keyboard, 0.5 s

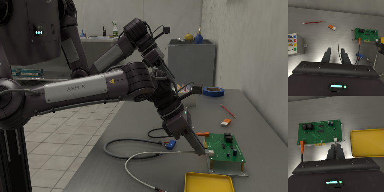R 148 331 637, 58 81 -8, -14 0 -99, 9. L 96 201 922, 61 79 -9, -14 0 -99, 32. Camera 1201, 0 28 96, 100 0 0

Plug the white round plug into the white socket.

R> d5 s1 x9
